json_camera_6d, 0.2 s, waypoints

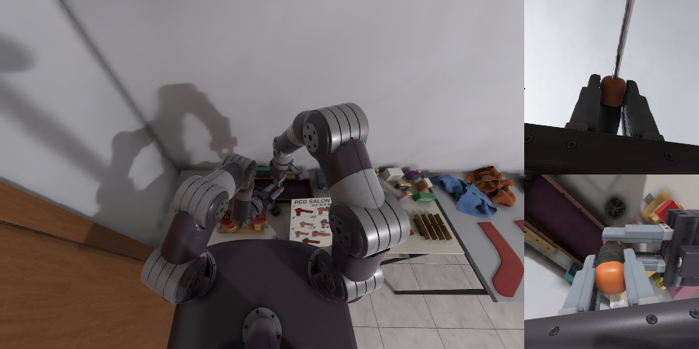R 75 26 772, 1 55 83, -60 67 -44, 29. L 74 58 819, 73 -53 43, -68 -61 40, 27. Base. Head 0 56. Camera 1730, 0 -56 -83
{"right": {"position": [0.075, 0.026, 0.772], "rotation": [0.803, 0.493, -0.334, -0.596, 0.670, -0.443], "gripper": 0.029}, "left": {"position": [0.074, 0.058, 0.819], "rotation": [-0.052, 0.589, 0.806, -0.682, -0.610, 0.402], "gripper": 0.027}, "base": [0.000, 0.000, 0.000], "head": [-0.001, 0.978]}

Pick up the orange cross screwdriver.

{"right": {"position": [0.075, 0.026, 0.772], "rotation": [0.803, 0.493, -0.335, -0.595, 0.670, -0.444], "gripper": 0.018}, "left": {"position": [0.075, 0.057, 0.819], "rotation": [-0.053, 0.589, 0.807, -0.682, -0.611, 0.401], "gripper": 0.016}, "base": [0.000, 0.000, 0.000], "head": [-0.002, 0.978]}
